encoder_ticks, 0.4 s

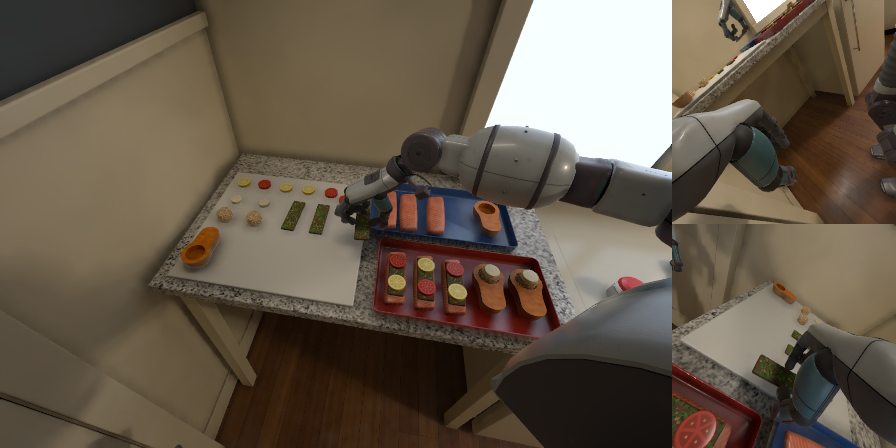R joints 51 71 -54 109 90 -51 -29, 579 -326 975, 0 0 -100, 55 84 0, 18, tips 24 31 133, 25 84 136, 8 54 86. L joints -29 29 8 130 61 -65 -56, 271 244 787, 5 -7 -100, -49 87 -8, 35, tips 22 -30 153, 30 -85 155, 6 -86 154. Torso joints 560. Base. Head -25 46. Camera 112 -34 1542, 63 -29 -72, -42 -91 0
2626,2852,1429,3289,3067,1466,1719,18,24,31,133,25,84,136,8,54,86,1723,2373,2143,3524,2737,1312,1416,35,22,-30,153,30,-85,155,6,-86,154,560,0,0,2048,1765,2572

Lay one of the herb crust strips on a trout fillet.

2633,2833,1466,3116,3174,1414,1534,16,24,32,132,25,82,135,8,54,86,1723,2373,2143,3524,2737,1311,1416,35,22,-30,153,31,-86,154,6,-86,154,560,0,0,2048,1766,2572
